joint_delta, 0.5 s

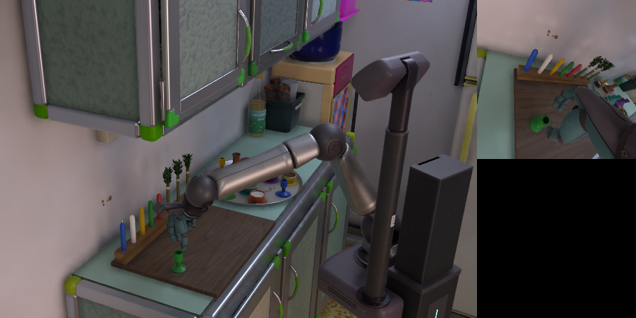R joints -71 35 4 69 -41 76 95, 328 515 97, 0 0 -100, 98 -17 0, 39, tips 15 20 124, 24 74 125, 6 74 125, -10 40 66, -22 39 60. Torso joints 549. Base. Camera -867 1236 976, 72 -55 -41, -60 -80 3

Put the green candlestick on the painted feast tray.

R493509501490500505506501t500500500i500500500m500499500r500500499l500500500
